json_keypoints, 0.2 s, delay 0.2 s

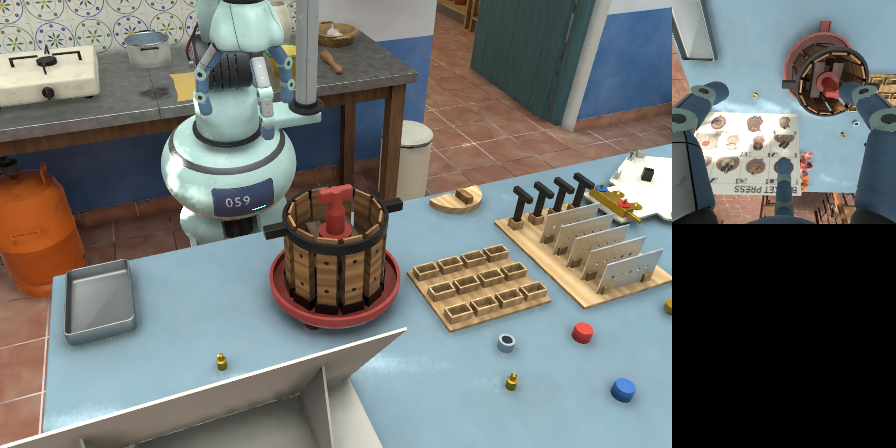R 426 -34 370, 0 0 -100, 47 88 0, 121, tips 0 -69 147, 59 34 147, -59 34 147. Base. Camera 1129 -180 687, -75 29 -59, 36 93 1
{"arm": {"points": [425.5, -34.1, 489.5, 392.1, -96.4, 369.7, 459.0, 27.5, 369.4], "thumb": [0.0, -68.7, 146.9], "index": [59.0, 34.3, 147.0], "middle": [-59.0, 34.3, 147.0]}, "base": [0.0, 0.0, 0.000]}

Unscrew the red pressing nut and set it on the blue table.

{"arm": {"points": [430.4, -11.5, 468.8, 377.5, -29.3, 348.7, 483.7, 6.7, 348.9], "thumb": [0.0, -58.1, 146.8], "index": [43.3, 24.9, 146.9], "middle": [-43.3, 24.9, 146.9]}, "base": [-0.3, 0.1, 0.000]}
